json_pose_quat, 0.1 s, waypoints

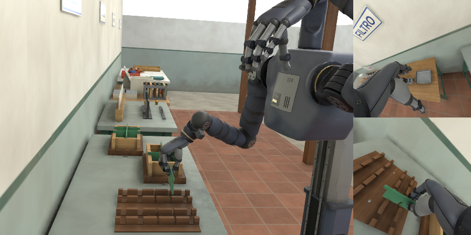R 416 -227 945, 0 0 -100, 99 -17 0, 0, tips 15 37 124, 24 52 126, 6 53 125, -10 40 60, -20 37 56. L 396 359 1392, 0 0 -100, -95 -31 0, 96, tips 15 12 123, 21 -106 124, 4 -106 125, -13 -107 122, -28 -104 102. Camera 773 1024 1436, -28 -94 -21, -96 27 6
{"right": {"position": [0.416, -0.227, 0.945], "rotation": [0.002, 0.763, 0.646, 0.001], "gripper": 0.000, "thumb": [0.015, 0.037, 0.124], "index": [0.024, 0.052, 0.126], "middle": [0.006, 0.053, 0.125], "ring": [-0.010, 0.040, 0.060], "little": [-0.020, 0.037, 0.056]}, "left": {"position": [0.396, 0.359, 1.392], "rotation": [0.001, 0.808, -0.589, 0.001], "gripper": 0.096, "thumb": [0.015, 0.012, 0.123], "index": [0.021, -0.106, 0.124], "middle": [0.004, -0.106, 0.125], "ring": [-0.013, -0.107, 0.122], "little": [-0.028, -0.104, 0.102]}}

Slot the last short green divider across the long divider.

{"right": {"position": [0.416, -0.233, 1.007], "rotation": [0.001, 0.763, 0.646, 0.000], "thumb": [0.016, 0.050, 0.120], "index": [0.022, 0.045, 0.123], "middle": [0.006, 0.049, 0.122], "little": [-0.020, 0.038, 0.056]}, "left": {"position": [0.397, 0.359, 1.392], "rotation": [0.000, 0.804, -0.594, -0.001]}}
